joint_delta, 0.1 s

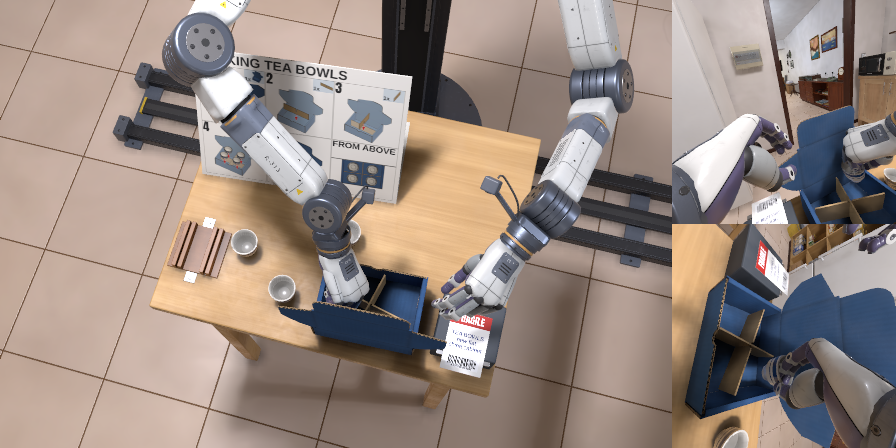R joints 89 20 -121 76 55 -36 27, 680 -93 126, 25 -36 -90, 67 74 -11, 0, tips 16 38 124, 24 54 125, 8 53 125, -10 43 56, -22 42 51. L joints 36 23 -24 87 56 -46 10, 688 99 254, 24 -59 -77, -89 18 -42, 23, tips 15 -28 124, 24 -66 126, 7 -66 125, -10 -40 66, -21 -39 59. Torso joints 793. Base. Camera 1000 18 1478, -32 -9 -94, -12 99 -5

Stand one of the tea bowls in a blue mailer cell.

R455488501464463522511500t503519492i498490496m498490495r500500500l501499501 L500500500500500500500499t500500500i500500500m500500500r500499500l500499499 B500500500
